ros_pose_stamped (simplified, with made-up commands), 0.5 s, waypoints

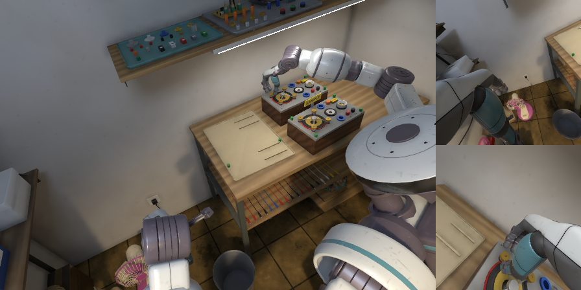R 873 -465 157, 0 0 -100, 98 -17 0, 31, tips 21 32 153, 34 84 155, 9 84 154. L 513 456 292, 0 0 -100, -100 0 0, 119, tips 21 14 152, 30 -130 154, 6 -130 154. Base. Camera 130 503 944, 59 -42 -69, -69 -71 -16
right_pose: {position: {x: 0.8727, y: -0.4650, z: 0.1573}, orientation: {x: 0.766, y: 0.643, z: -0.002, w: 0.000}}
right_gripper: {position: 0.0311}
right_thumb: {thumb_x: 0.0212, thumb_y: 0.0324, thumb_z: 0.1534}
right_index: {index_x: 0.0339, index_y: 0.0840, index_z: 0.1548}
right_middle: {middle_x: 0.0091, middle_y: 0.0839, middle_z: 0.1543}
left_pose: {position: {x: 0.5132, y: 0.4560, z: 0.2920}, orientation: {x: 0.707, y: -0.707, z: 0.000, w: 0.000}}
left_gripper: {position: 0.1190}
left_thumb: {thumb_x: 0.0214, thumb_y: 0.0135, thumb_z: 0.1519}
left_index: {index_x: 0.0299, index_y: -0.1296, index_z: 0.1536}
left_middle: {middle_x: 0.0058, middle_y: -0.1301, middle_z: 0.1545}
base: {forward: 0.0000, left: 0.0000, turn_left: 0.000}

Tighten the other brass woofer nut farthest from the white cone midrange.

right_pose: {position: {x: 0.8733, y: -0.4652, z: 0.1411}, orientation: {x: 0.766, y: 0.643, z: -0.002, w: 0.001}}
right_gripper: {position: 0.0316}
right_thumb: {thumb_x: 0.0211, thumb_y: 0.0323, thumb_z: 0.1535}
right_index: {index_x: 0.0340, index_y: 0.0839, index_z: 0.1548}
left_pose: {position: {x: 0.5133, y: 0.4561, z: 0.2918}, orientation: {x: 0.707, y: -0.707, z: 0.000, w: 0.000}}
